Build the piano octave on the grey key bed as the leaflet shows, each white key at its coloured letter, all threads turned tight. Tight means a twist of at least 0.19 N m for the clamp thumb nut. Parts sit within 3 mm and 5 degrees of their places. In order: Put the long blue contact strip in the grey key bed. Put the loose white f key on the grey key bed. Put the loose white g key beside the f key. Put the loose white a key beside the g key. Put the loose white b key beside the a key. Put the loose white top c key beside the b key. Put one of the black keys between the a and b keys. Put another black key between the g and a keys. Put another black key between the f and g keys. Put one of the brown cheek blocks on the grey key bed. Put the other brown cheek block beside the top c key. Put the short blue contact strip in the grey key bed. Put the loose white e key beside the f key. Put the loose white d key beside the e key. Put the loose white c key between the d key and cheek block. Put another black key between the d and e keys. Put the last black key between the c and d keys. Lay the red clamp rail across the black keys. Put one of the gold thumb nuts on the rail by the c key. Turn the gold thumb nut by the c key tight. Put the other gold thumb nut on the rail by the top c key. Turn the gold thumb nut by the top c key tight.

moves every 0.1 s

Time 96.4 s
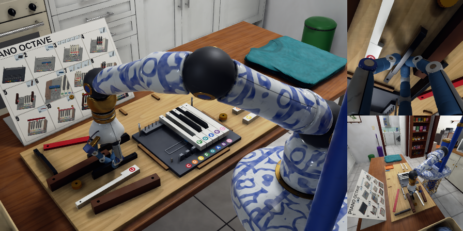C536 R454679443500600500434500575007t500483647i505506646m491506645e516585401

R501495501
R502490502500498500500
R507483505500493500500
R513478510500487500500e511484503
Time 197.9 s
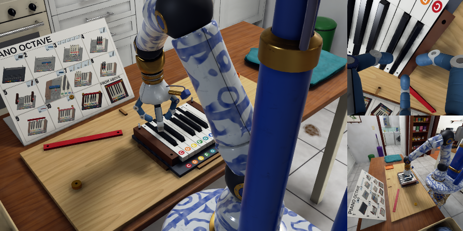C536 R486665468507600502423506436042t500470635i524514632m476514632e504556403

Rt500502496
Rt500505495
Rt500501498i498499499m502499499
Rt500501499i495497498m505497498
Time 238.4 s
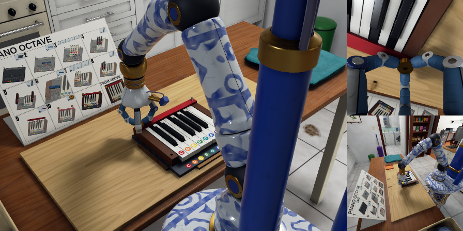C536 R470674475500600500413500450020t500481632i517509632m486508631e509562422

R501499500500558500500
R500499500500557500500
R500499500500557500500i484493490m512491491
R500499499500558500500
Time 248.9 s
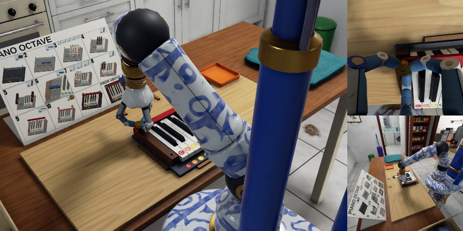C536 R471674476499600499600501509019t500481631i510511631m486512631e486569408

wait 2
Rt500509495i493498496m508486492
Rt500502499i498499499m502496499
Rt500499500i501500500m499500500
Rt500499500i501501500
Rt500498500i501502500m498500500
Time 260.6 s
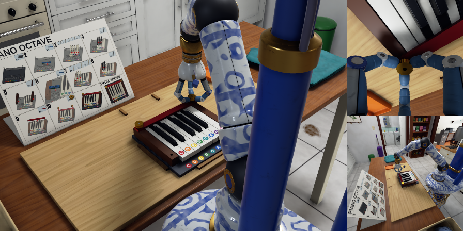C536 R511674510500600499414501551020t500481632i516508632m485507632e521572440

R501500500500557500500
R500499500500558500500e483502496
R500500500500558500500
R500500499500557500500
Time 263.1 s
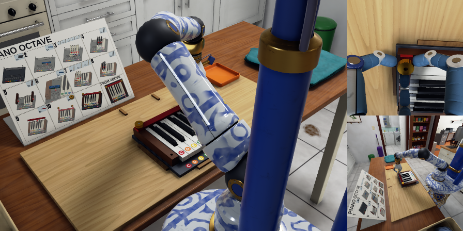C536 R511674510500600501524501403030t500476632i521511632m481510632e491585435

R501498499499473500500m499502500
R501498500499454500500i500501500e509493502
R501498501499447500500i500501500
R501499500500447500500
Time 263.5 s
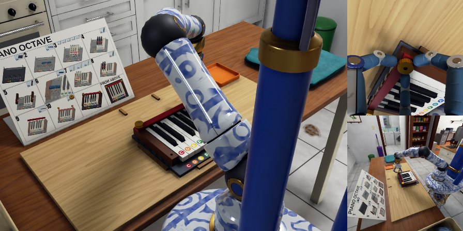C536 R511673510500600500566500425031t500476632i521511632m480512632e495582436

R502500500500447500500
R501500500500447500500
R500500500500446500500
R501499500500446500500
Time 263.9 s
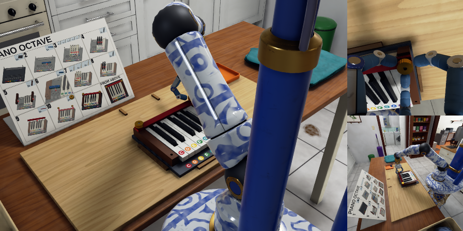C536 R511673510501600500600499508032t500477632i521512632m480512632e501578436

R500499500500447501500
R500500500500446501500
R500500501500446500500
R500499501500447500500
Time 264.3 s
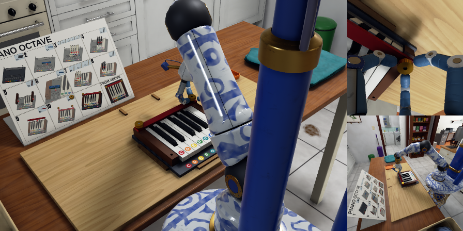C536 R511673510500600500562500578032t500477632i521512632m480512632e508574437

R500499500500446500500e511497503
R500500500499446500500
R500500500499446500500
R500500501500447500500
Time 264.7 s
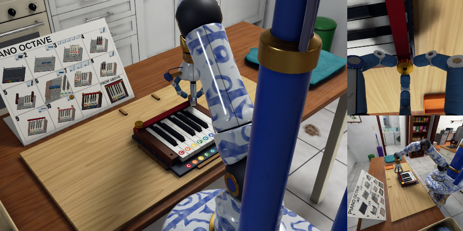C536 R511673510500600499484501599032t500477632i521512632m480512632e513573438

R500500500500447500500
R499500500500446500500
R500499500500447501500
R500499500500447500500
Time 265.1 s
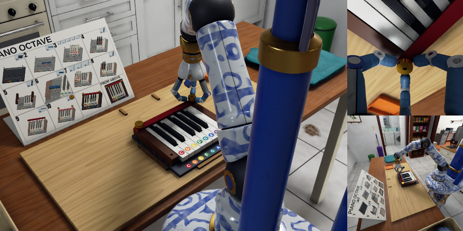C536 R511673510500600500417500555032t500477632i521512632m480512632e520572439

R500500500500447500500
R499500500500447500500
R500500500500446500500
R500500499499447500500
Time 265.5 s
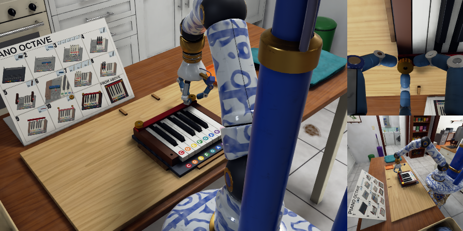C536 R511673510500600500403500477032t500477632i521512632m480512632e526571440

R500500499499447500500
R500500500500446500500t500504500i497498500m503498500
R500500500500446501500i496498500m504497500
R500500499500447501500t500504500i496498500e510500502
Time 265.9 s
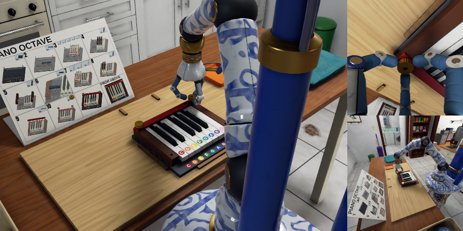C536 R511673510500600499451499413027t500479632i519511632m482511632e532572442

R501499499500447500500t500503500i496498500m504497500
R500499499500454500500t500498500i496497500m504498500
R500500500500473500500t500499500i500499500m501500500
Rt500503498i496497497m505498497
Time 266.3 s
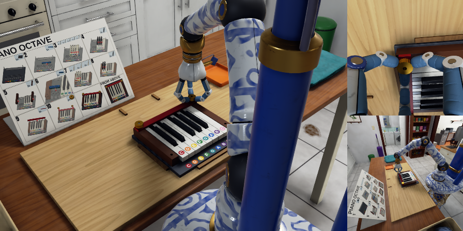C536 R511673510500600499513499401023t500479632i516510633m484509633e535572442

Rt500506497i492495494m509496494
Ri493495495m508496495
R500499500500508500500
R500499500500530501500i494496496m507497496
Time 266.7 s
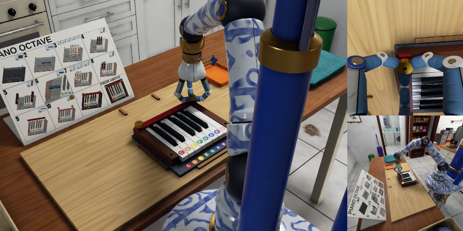C536 R511673510500600499509499400021t500481632i516509632m485508632e535572442

R500499501501549501500
R500499501500556500500i492497495m507496495
R500499501499557500500t500505497i491496494m508495494
R500499500500558500500t500506497i490495494m509494494
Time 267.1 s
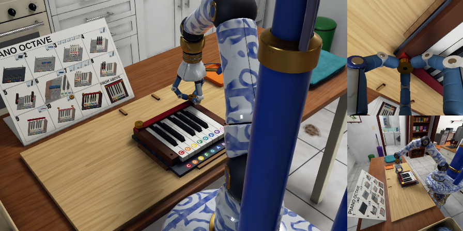C536 R511673510499600499434499425021t500481631i516509632m485509632e530571441

R500499500500558499500
R501499500500558500500i490495494
R501499501500558500500
R501499500499557500500
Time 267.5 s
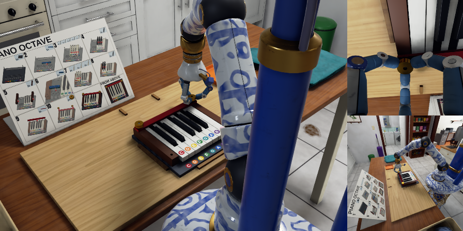C536 R511673510499600500400500504020t500481632i516509632m485509632e524571440

R501499500499557500500
R501499500500558500500
R501499500500558500500
R501499500500558500500e482503496
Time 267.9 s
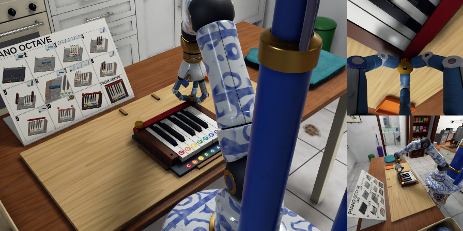C536 R511673510499600500431500572020t500481632i516509632m486509632e518572439

R500499500500557500500
R500499499500557500500
R500500499500557500500
R500500499499557500500t500506496i489496494
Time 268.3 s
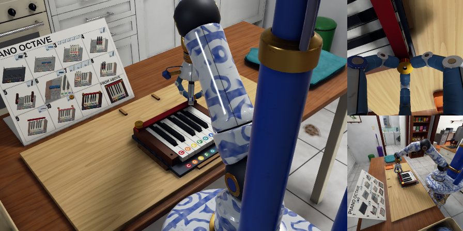C536 R512674510500600500523500597020t500481632i516509632m486508632e511573438

R500499499499558500500
R500499500500558499500
R500499500500557499500
R500500500500557500500
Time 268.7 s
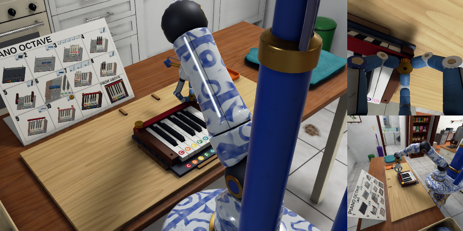C536 R512674510500600499590500544020t500481632i515509632m485508632e504576437

R500499500500558500500
R499499499500558500500e482510496
R499500500500558499500
R499500500500558499500
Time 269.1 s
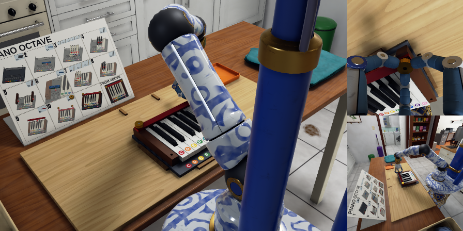C536 R511674510500600500591500458020t500481631i515510632m485508632e497581436

R499499500500557500500t500504498i493497496m506496496
R499499500500558500500t500501499i498499499m502499499
R500500500500550500500t500499500i501500500m499500500
R500500500500528500500t500498500m499500500
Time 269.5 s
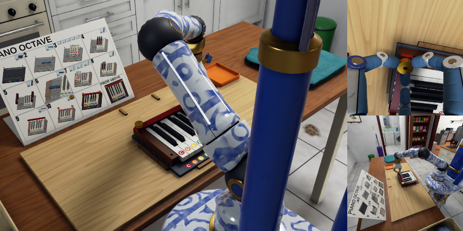C536 R511673510500600500530500405022t500480632i517510633m484509633e492585435

R500500500t500498500i501501500m498500500
Rt500497500i502502500m498501500
Rt500497500i503502500m497501500
Rt500498500
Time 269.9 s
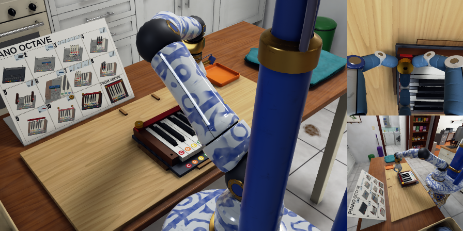C536 R511674510500600500523500403026t500478632i518511633m483510633e491585435

Rm497502499
Rm498502500
R500500500500490500500t500500501
R501500500500468500500
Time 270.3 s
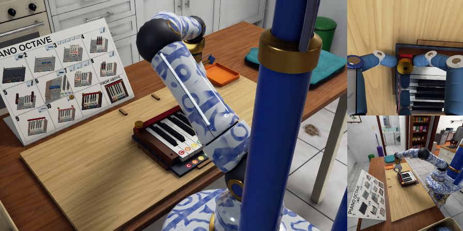C536 R511674510500600500529500404031t500476632i520512633m480512632e492585435

R501499500500452500500t500500501
R501499500500447500500e510491501
R500500500500447500500
R500500500500446500500
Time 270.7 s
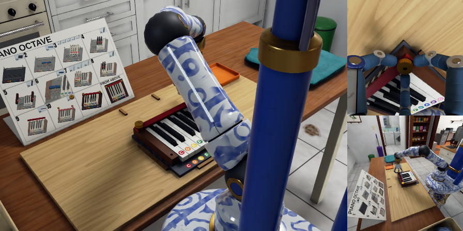C536 R511674510500600500587500452032t500476633i520512633m479512633e497581436

R501499500500446500500
R501499500500447500500
R501500500500447500500
R500500500500447500500
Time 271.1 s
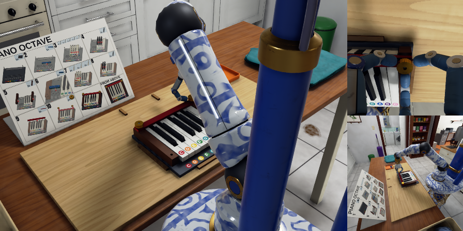C536 R512674510500600500595500531032t500476633i520512633m479512633e503577437

R500500500500446501500
R500499501500446501500
R500499501500446500500
R500500501500446500500
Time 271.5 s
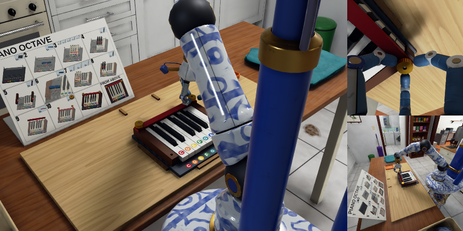C536 R511673510500600500541500591032t500476633i520512633m479512633e510574437

R500500500500447500500e511497502
R500499500500447500500
R500499500500447500500
R500500501500447500500
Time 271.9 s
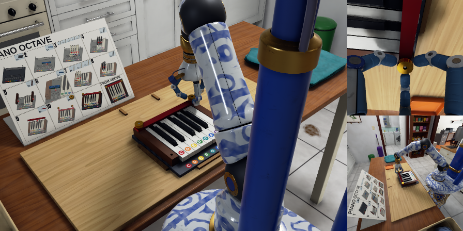C536 R511673510500600500471500596032t500476633i520512633m479512633e515572438

R499500500500446500500
R499500500500446500500
R500500500499446500500
R500500500499447500500
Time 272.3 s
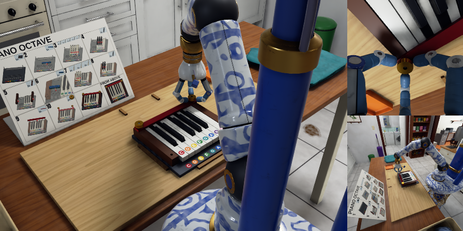C536 R511674510500600500406500534032t500476633i520512633m479512633e521572440

R500500500500447500500
R500499499500447500500
R500500499500446500500
R500500500500446501500
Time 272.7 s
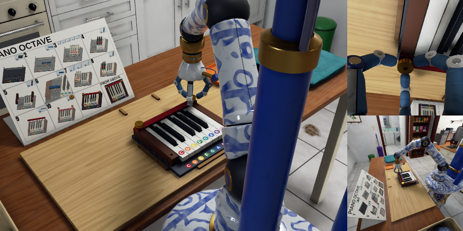C536 R511673510500600500411500454032t500476633i520512633m479512633e527571441

R500500499500446501500t500505500i496497500m504497500
R500500499500446500500e510500502
R500500499500447500500t500505500i496497500m504497500
R500500500500446500500t500504500i495498500m505498500
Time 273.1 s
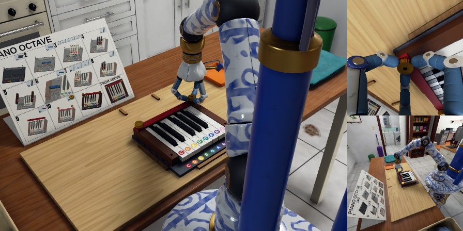C536 R511674510500600499474499404024t500480633i517510633m483509633e533572442

R501499500500457500500t500499500i500500499m505498500
R500499500500479500500t500500498i497498498m503499498
Rt500504496i494496495m507497494
Rt500506496i491495495m508496494
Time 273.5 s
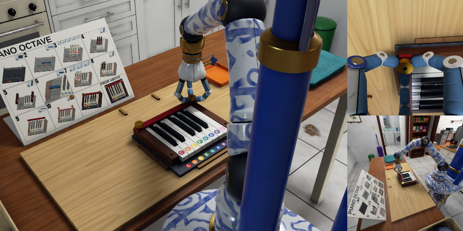C536 R511673510500600499513499401023t500480633i517510633m484509633e536572442

R500500500500500500500i492495495
Rt500504498
R500499500500511500500
R500499500500534500500
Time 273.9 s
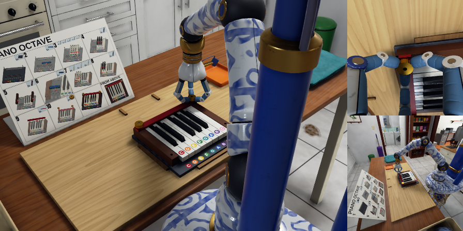C536 R511674510500600499506499400021t500481632i516509632m484509632e535572442

R500499500500551500500t500505498i492495495m508496495
R500499500500557500500t500506497i490495494m509495494
R500499501500557500500t500507496i489494493m509494493
R500499501500558500500i489495493
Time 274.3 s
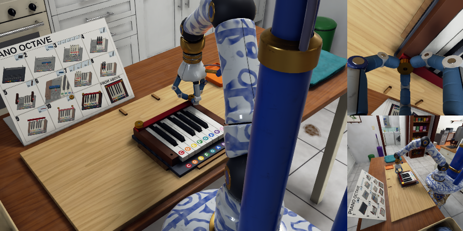C536 R511674510499600499424499435020t500482632i516508632m485509632e530571441

R500499500500558500500
R500499500500558500500
R500499501500558500500
R500499501500557500500e482502496
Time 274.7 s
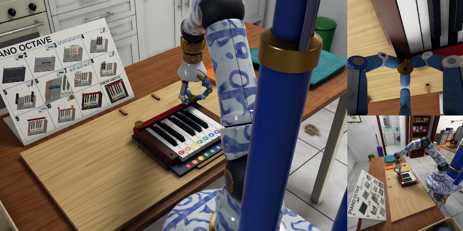C536 R511674510499600500402499518020t500482632i516508632m485509632e524571440

R501499500500557500500
R501499500499558500500
R501499500499557500500
R501499500500558499500
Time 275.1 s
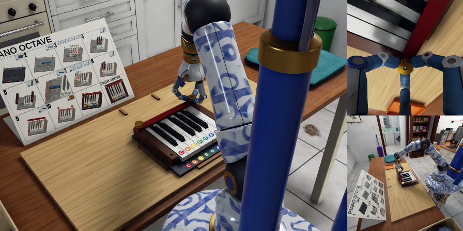C536 R511674510499600499452500588020t500482632i516508632m485509632e517572439

R500499500500557499500
R500499500500557500500
R501499500500558500500
R501499500500558500500
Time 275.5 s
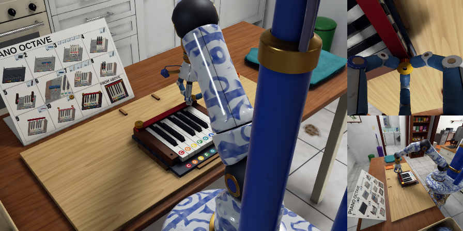C536 R511674510500600499527501596020t500482632i516508632m485508632e511574438

R500499500500557500500
R500499499500557500500
R500499499500557500500e482507497
R500499499500557500500
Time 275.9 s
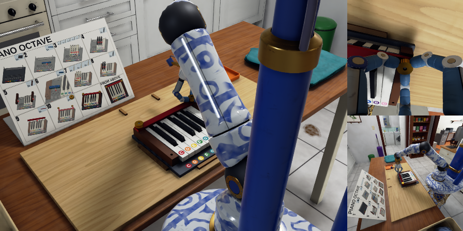C536 R511674510499600500591501541020t500481632i516508632m485508632e504577437

R500499500500557499500i489495493m508493494
R500499500499558500500
R500499500500558500500
R500499499500558500500
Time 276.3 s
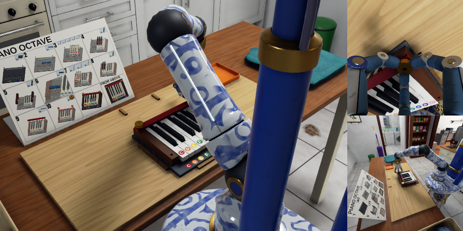C536 R511674510500600500584500446020t500481632i516509632m484508632e497580436

R499499500500557499500t500504498i494497496m505497496
R499499500499557499500t500501500i499500500m501500500
R499499500500547500500t500499500i501500500m499500500
R500499500500524500500t500498500i501500500m499500500
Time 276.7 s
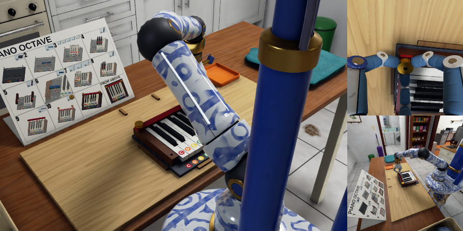C536 R511674510500600500525500403023t500480633i518509633m483509633e492585436

Rt500497499i501501499m498500499e496504500
R500500500t500497499i501502499m498501499
Ri503502499m497501499
Rt500498500
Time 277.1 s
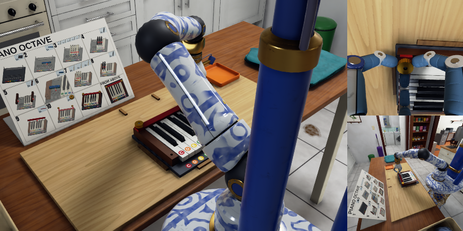C536 R511674510500600500524500403028t500477632i519511632m481510632e491586436

Ri502501500m498501500
Rt500499501m499502501
R500500500500485500500
R501500500500461500500
R501499500500446500500
